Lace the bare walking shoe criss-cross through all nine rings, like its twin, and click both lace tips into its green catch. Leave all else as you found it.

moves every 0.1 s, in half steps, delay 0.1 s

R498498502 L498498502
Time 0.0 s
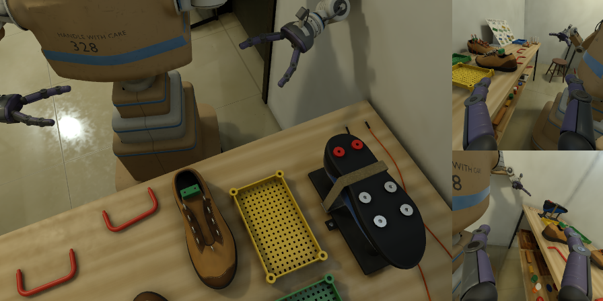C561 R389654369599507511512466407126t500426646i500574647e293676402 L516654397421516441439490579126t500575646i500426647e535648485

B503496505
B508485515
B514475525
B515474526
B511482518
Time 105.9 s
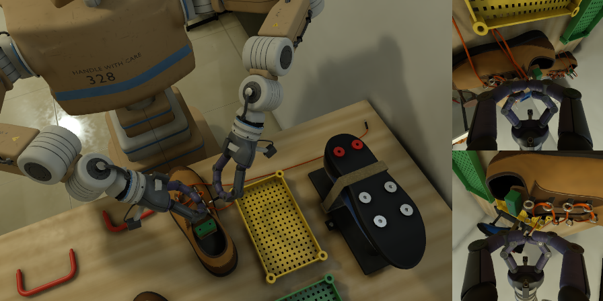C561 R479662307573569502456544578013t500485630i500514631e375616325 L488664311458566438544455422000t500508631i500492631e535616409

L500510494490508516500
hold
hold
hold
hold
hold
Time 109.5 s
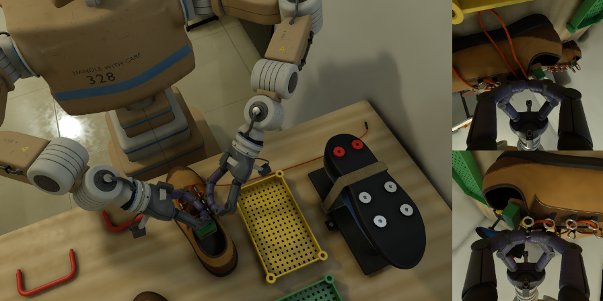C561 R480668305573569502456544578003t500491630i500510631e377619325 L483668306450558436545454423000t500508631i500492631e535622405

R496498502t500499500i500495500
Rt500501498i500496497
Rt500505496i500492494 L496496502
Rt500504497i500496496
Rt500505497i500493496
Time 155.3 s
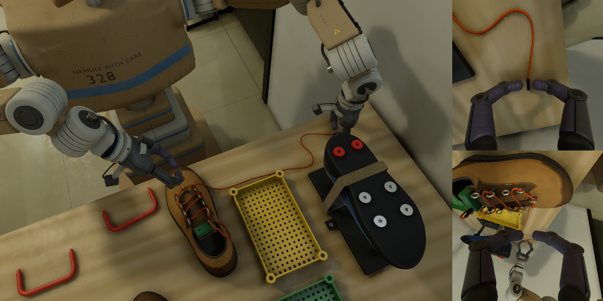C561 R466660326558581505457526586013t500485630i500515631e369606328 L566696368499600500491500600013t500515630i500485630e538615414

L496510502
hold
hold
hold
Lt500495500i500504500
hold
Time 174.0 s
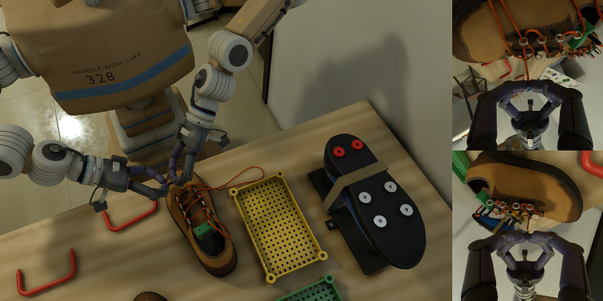C561 R458664320579561505457550576013t500485630i500514631e347620320 L462664321456562435542450424000t500509630i500493631e528603408

R486482490504498498500 L526496506508492488500
R496478484510494496500 L524494496516486480500e458458491
R506476480516492494500 L520494488518484476500e440452481
R512474478518492494500 L520494488520482476500
R510480486512496496500 L520494488520482476500
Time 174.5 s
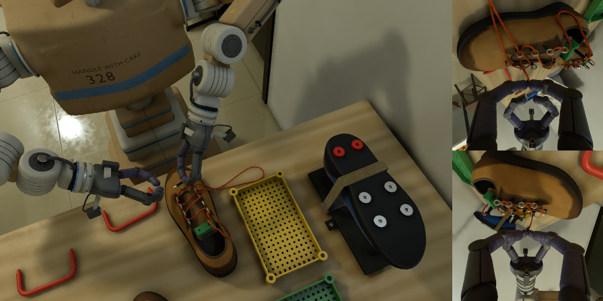C561 R458659315581557515455544578013t500485630i500515630e346621320 L469664320474575439543453423000t500509630i500493631e519595407

L520492490518484476500
L512494496510490484500
hold
R500498504500500500500 L502498502
L500498502500500500500
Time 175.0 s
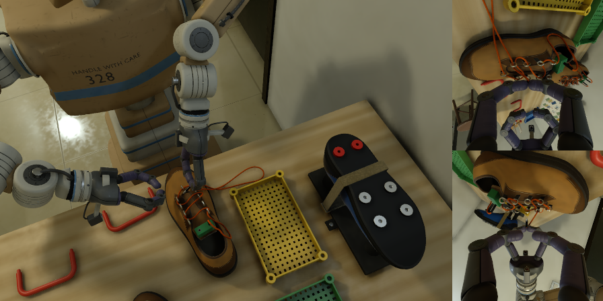C561 R458658314581556516455542579013t500485630i500515630e347621320 L472664319487582444544454422000t500509630i500493631e510591404

L500498502
R502500502 L498502500500502502500
R510516496 L498518490494506510500
R518536492 L496532482488510520500
R524546488 L498526486490508516500
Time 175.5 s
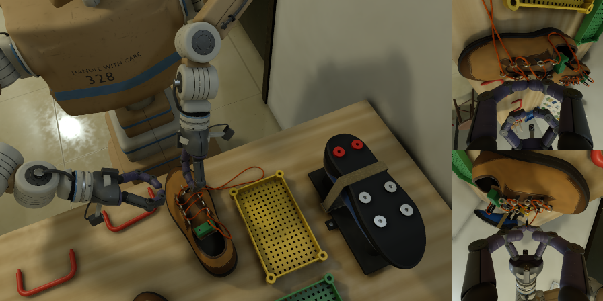C561 R460662313581556516455542579013t500485630i500515630e349623319 L471668316479579442544455422000t500509630i500493631e515596402

R522542490 L500508496
R512526496
hold
hold
hold
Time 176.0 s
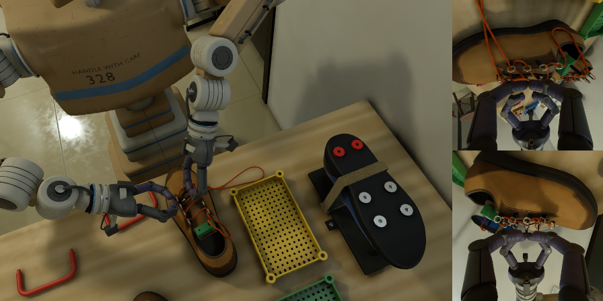C561 R463668312581556516455542579013t500485630i500515630e352627318 L471669315476577441544454422000t500509630i500493631e517597402

hold
hold
R498494502
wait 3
R500498500 L500502500500500502500
R500500500 L500506498498502502500
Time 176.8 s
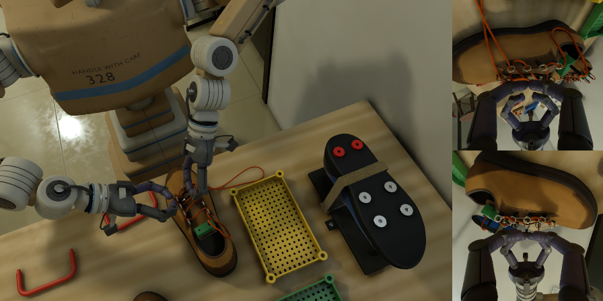C561 R463668312581556516455542579013t500485630i500515630e352626318 L471669315476577441544454422000t500509630i500493631e517598402

R500502500 L502510496498502502500
R502504500 L500508496
R502504498 L498504498
R500504500 L496502498
R500502500 L494500498
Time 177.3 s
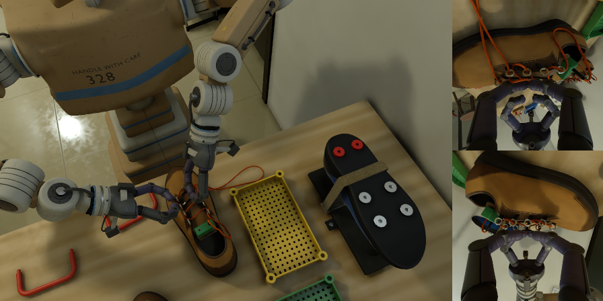C561 R463669311581556516455542579013t500485630i500515630e352627318 L471671314475577441544454422000t500509630i500493631e517600401

R500502500 L492500498
R502504500 L490500498
R502506500 L490500496
R502508498 L492498496
R500508498500498498500 L492498498
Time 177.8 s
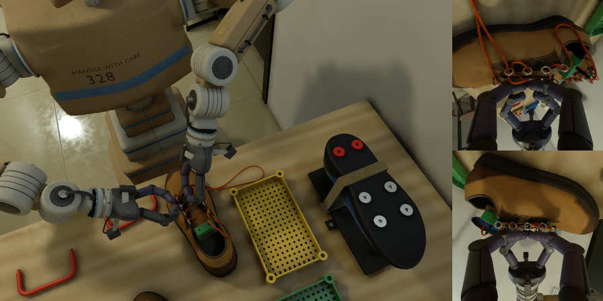C561 R464671310581556516455542579013t500485630i500515630e353628318 L469672313475577441544454422000t500509630i500493631e515600399

R500506498 L492498498
R502506498500500500500 L490500496
R502504500 L490500496
R500502500 L492498496
hold
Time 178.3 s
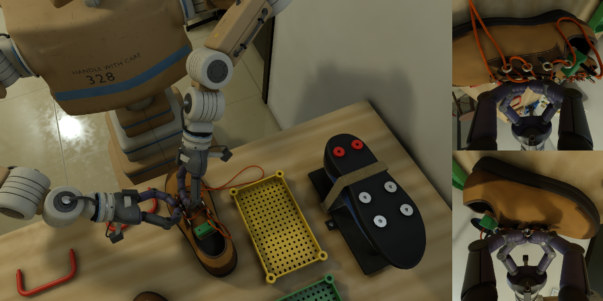C561 R464673309581556517455542578013t500485630i500515630e354630318 L467673311475577441544455422000t500509630i500493631e514601397

L498498502
R500498502
hold
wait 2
R502498504
hold
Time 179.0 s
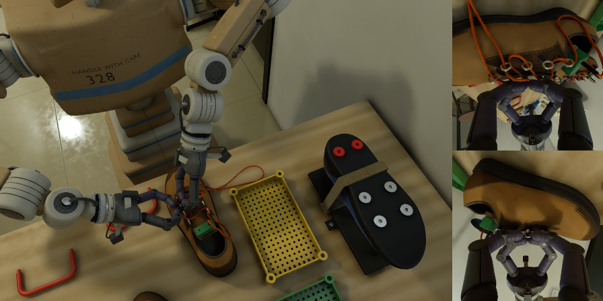C561 R464673309581556517455542579013t500485630i500515630e354630318 L467673311475577441544454422000t500509630i500493631e514601397

R500498502
hold
hold
Rt500505500i500495500
hold
Rt500505500i500495500
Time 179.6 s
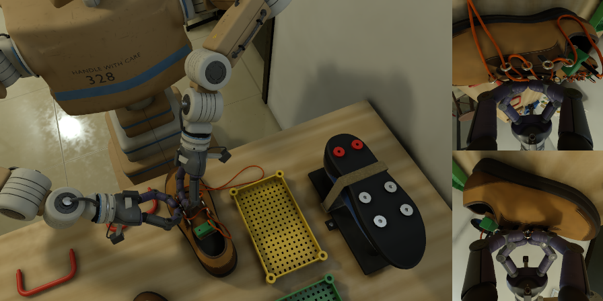C561 R464673309581556517455542579007t500488630i500511630e354630318 L467673311475577441544454422000t500509630i500493631e514601397

Rt500504500i500495500
Rt500503500i500495500
Rt500504500i500495500
Rt500501498i500497498
Rt500506495i500489493 L498496502
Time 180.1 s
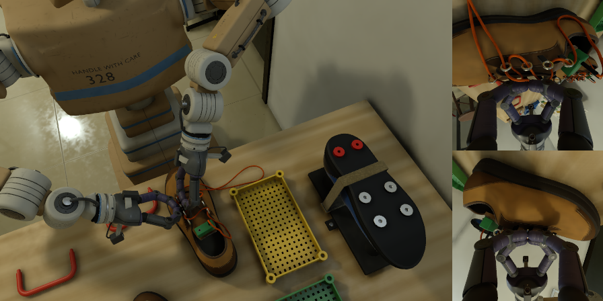C561 R464673309581556517455542579000t500492631i500508632e354630318 L467673311475577441544454422000t500509630i500493631e514601397

Rt500510491i500483487
Rt500512491i500481486
Rt500513491i500480486
Lt500490494i500515490
Lt500497498i500506497
Lt500501500i500499500
Lt500503500i500497500
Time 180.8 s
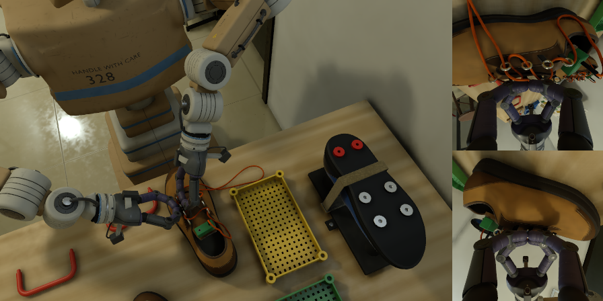C561 R464673309581556517455542578000t500492630i500508631e354630318 L467672311475577441544454422000t500510630i500493631e513601397

Lt500506500i500494500
Li500493500
Lt500503500
hold
hold
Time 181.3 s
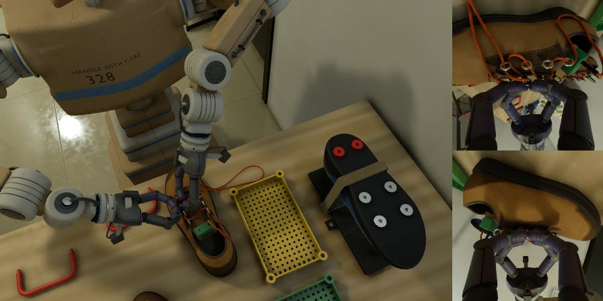C561 R464673309581556517455542579000t500492630i500508631e354630318 L467672311475577441544454422013t500515630i500486631e513601397

R494498498 L502496504
R488500494 L504494506
R484502492 L504492508
R484500492 L504490508
R484498492 L504486512
R484496494 L504480516
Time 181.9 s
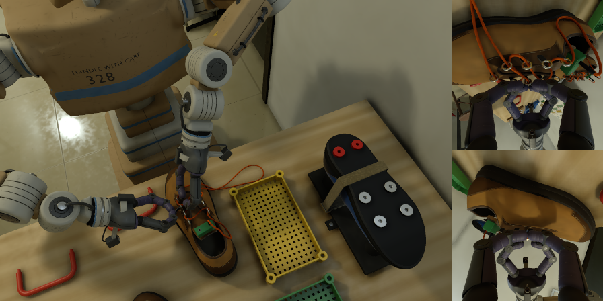C561 R461674307581556517455542579000t500492630i500508631e351630318 L468671312475577441544454422013t500515630i500485631e515600399

R484492498 L502472518
R486484502 L500466520
R484472508494504504500 L490456520e492474516
R480462510488506506500 L480446520e484470516
R478458514486508508500 L468450513496504504500e490482510
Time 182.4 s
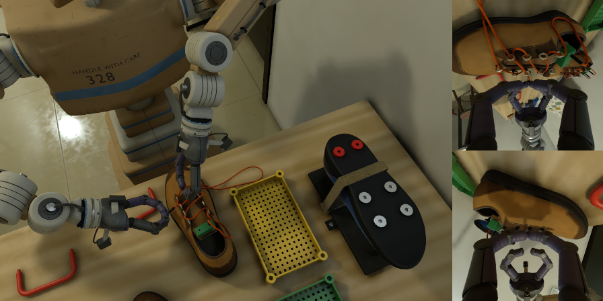C561 R457669307581558513456544578000t500492630i500508631e347626319 L466662317475576441544454423013t500515630i500485631e514594404

R478460514486508510500 L462462503490508510500e504500504
R480460512486510510500 L460474493484510514500
R480460512486508510500 L460482491482510516500
R488474508490504506500 L474488494488508510500
L488492498
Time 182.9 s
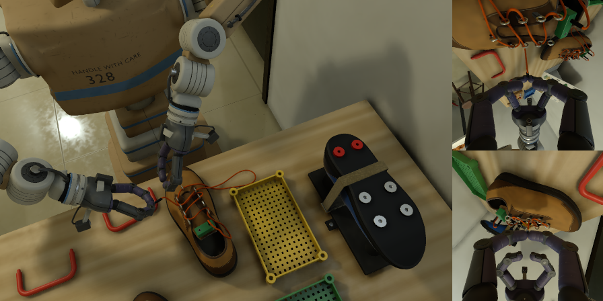C561 R452661309577564500457550575000t500492630i500508631e343617321 L457655315463567435543450425013t500515630i500485631e516595404

hold
L500498502
hold
R500496504
hold
R500496506 L500500504
hold
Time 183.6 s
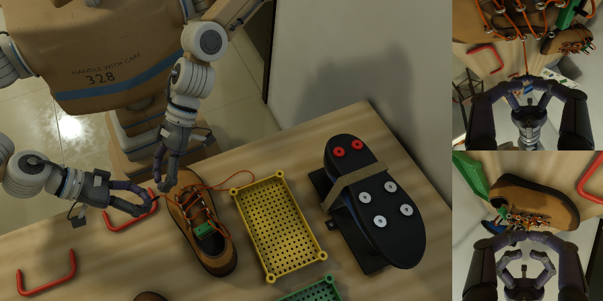C561 R452661309576565500457550575000t500492630i500508631e344617321 L456655315463566435542450425013t500515630i500485631e516595404

hold
L500496502
hold
L498504496
L494518486500498498500
L492526482
L490522484502498498500
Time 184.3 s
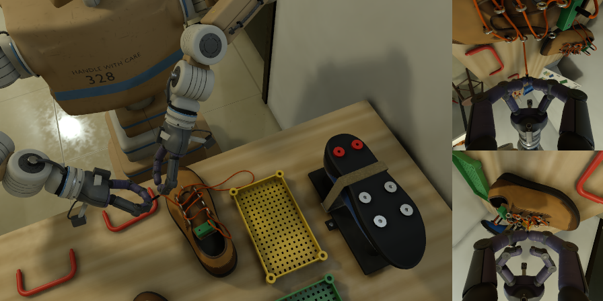C561 R452661309576565500457550575000t500492630i500508631e344617321 L455659312464567435543450425013t500515630i500485631e514597401

L494512490
hold
hold
Rt500512491i500480484
hold
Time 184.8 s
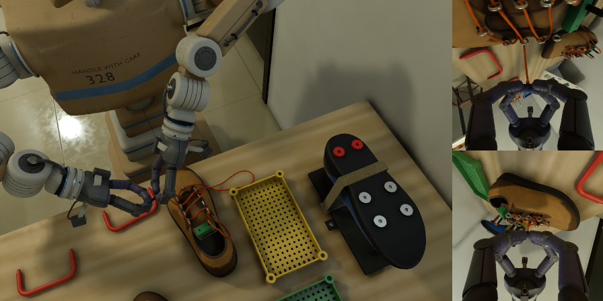C561 R452661309576565500457550575000t500492630i500508631e344617321 L455661311464568435543450425013t500515630i500485631e513598399

hold
hold
L500496502
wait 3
Lt500494500i500505500
hold
Lt500495500i500505500
Lt500496500i500505500
Lt500497500i500505500
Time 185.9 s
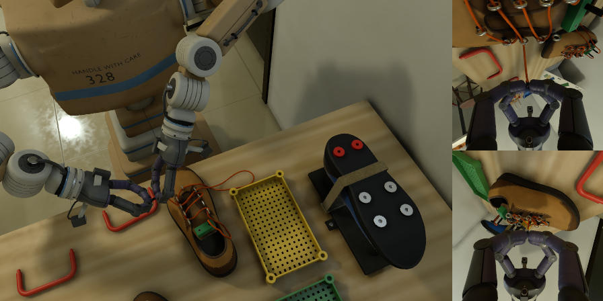C561 R452661309576565500457550575000t500492630i500508631e344617321 L455660311464568435543450425002t500509630i500490631e513598399

Lt500496500i500505500
L500496502t500499498i500504497
Lt500494494i500512491
Lt500490491i500518486
R500498502 Lt500488491i500519485
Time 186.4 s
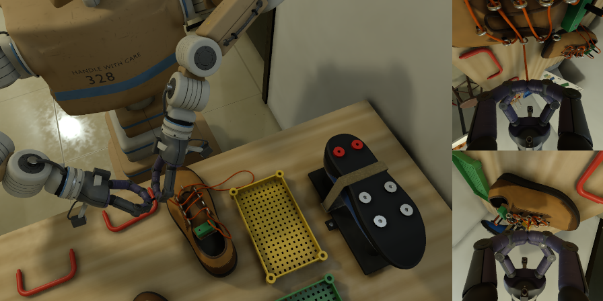C561 R452661309576564500457550575000t500492630i500508631e344617321 L455660311464568435543450424000t500508630i500492631e513598399

Li500520485
Rt500506496i500489493
Rt500499500i500499500 Lt500487491
Rt500498500i500502500
Rt500496500i500505500
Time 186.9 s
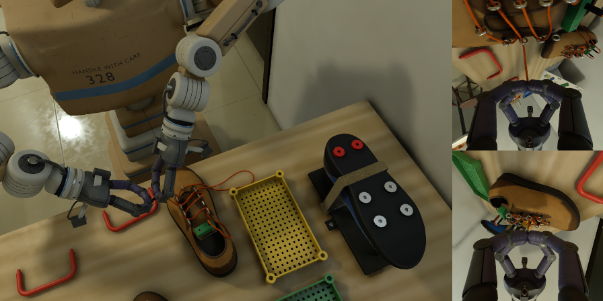C561 R452661309576565500457550575002t500490630i500508631e344617321 L455660311465568435543450425000t500508630i500492631e513598399

Rt500494500i500508500
Ri500505500
Rt500498500
hold
R492494500 L504486510
R480488496e486492504 L510464520498500500500
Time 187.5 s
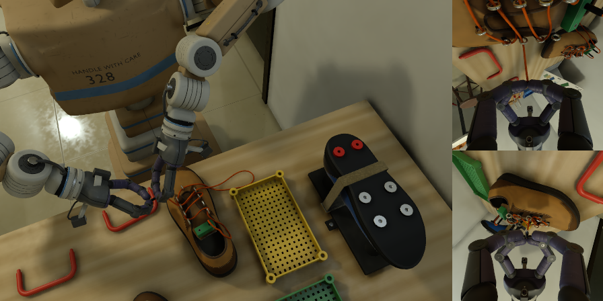C561 R451661309576565500457550575012t500485630i500514631e343617321 L455660311465568435543450425000t500508630i500492631e513598399

R472480494500502500500 L512434520492500498500
R474472492502502502500 L510410508484502494500e497462534
R480462492504500504500 L508398494480502490500
R488450490504500506500 L506388486476502488500
R494444492504502506500 L508386486476502488500
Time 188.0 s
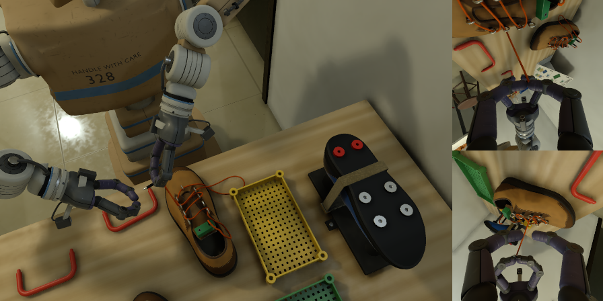C561 R446653306575566501457548577012t500485630i500514631e340613323 L457638311467560427539438432000t500508630i500492631e513589408

R498440492506502508500 L510382488474502488500
R498452496 L514386492474504490500
L516384496476506492500e492478528
R500492502 L520386500478506494500e494480530
L522384504478506494500
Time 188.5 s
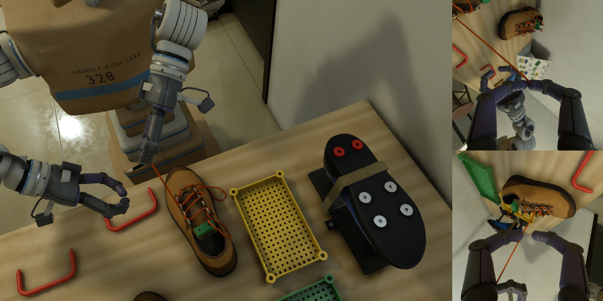C561 R445645305573569503456544578012t500485630i500514631e343607325 L461611309469548418531423444000t500508630i500492631e510582416

L526386508478506494500
L526384508478508494500
L528390508478508494500
L530390510478508492500
L538408515480506494500
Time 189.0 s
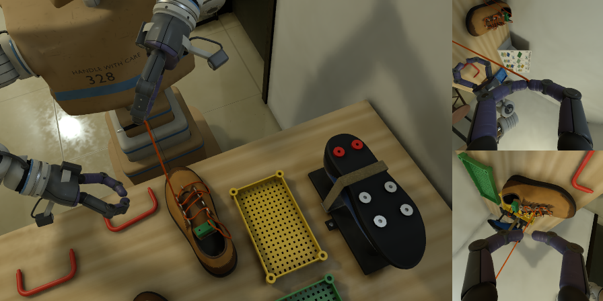C561 R445644305573569502456544578012t500485630i500514631e343607325 L467582310465533412523412458000t500508630i500492631e510579422

L548430523482504494500
L565454533488500496500
L579480541496496498500
L585504547500496498500
L583526551500494498500e563530543
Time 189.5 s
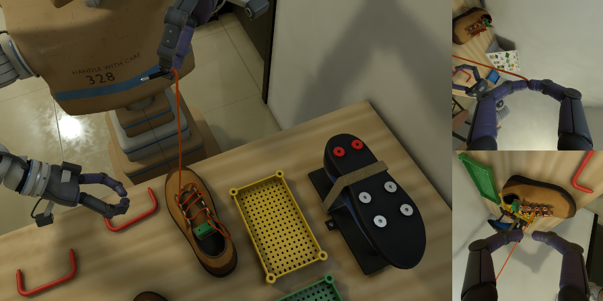C561 R445644305573569502456544578012t500485630i500514631e343607325 L485570318466526409519408467000t500508630i500492631e518580431

L575544553504494500500e567542535
L563558553512494504500e558544529
L547574549520494506500e548540523
L533586549524494506500e542540523
L523598548524492506500
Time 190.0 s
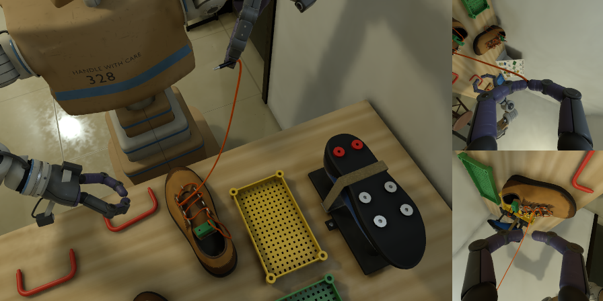C561 R445644305573569502456544578012t500485630i500514631e343607325 L500587331470534411524412458000t500508630i500492631e533591441

L517602542524492508500
L509604532526492508500
L502604522530490504500
L494606514534488501500
L488606508534488501500e494494474
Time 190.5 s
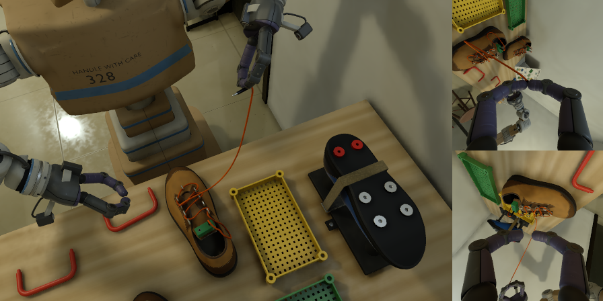C561 R445644305573569502456544578012t500485630i500514631e343607325 L503615339476553419533426441000t500508630i500492631e539598443

R508502506 L486606502536488501500e489490464
R528510514 L484608498536488501500e485490450
R544516519 L482598490534488501500e481492440
R550516523 L478588482530488502500
R550514523 L472578474524490500500
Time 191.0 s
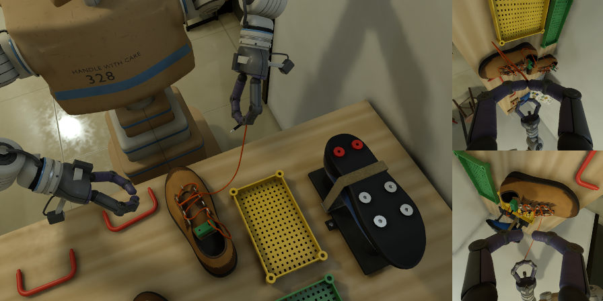C561 R452647307573569502456544578012t500485630i500514631e349607324 L500640338482573434540445427000t500508630i500492631e535596432

R548514523 L465566467516494498500
R550516523 L461556457510498498500
R548516521 L459544451506498498500
R548516521 L457538447504498498500
R548516521 L457536445504498498500
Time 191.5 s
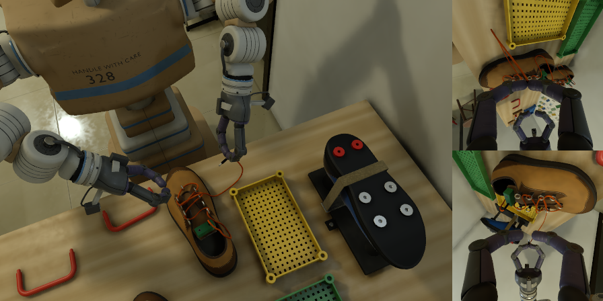C561 R466652313572569503456544578012t500485630i500514631e361609324 L490657325486581443543454423000t500508630i500492631e526597413

R538512517 L465526457
L482512478
R502498506 L492500496500500500500
R498496504
hold
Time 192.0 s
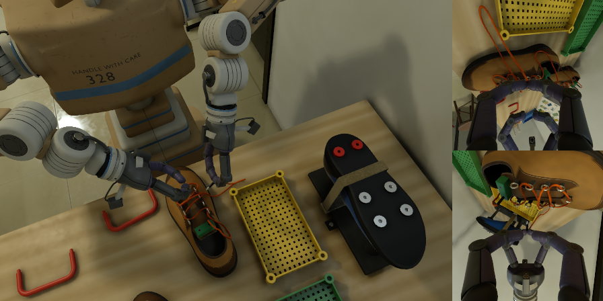C561 R471654315573569502456544578012t500485630i500514631e366610325 L485661319486582445543455422000t500508630i500492631e522598406

hold
hold
hold
R496498500
hold
hold
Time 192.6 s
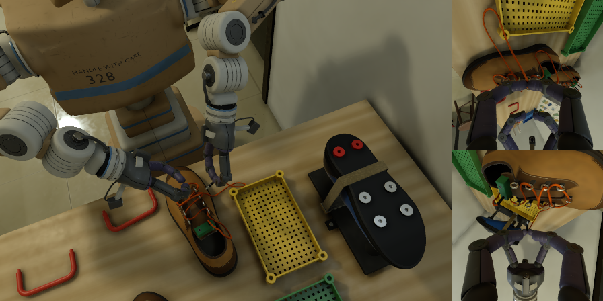C561 R471654315573569502456544578012t500485630i500514631e365610325 L485661319486582445543455422000t500508630i500492631e522598406

hold
R506518496 L500504498494504510500
R516538490 L500512494488510520500e540534513
R522552486 L502518492486512524500e550546517
R520546488 L500516494486514524500
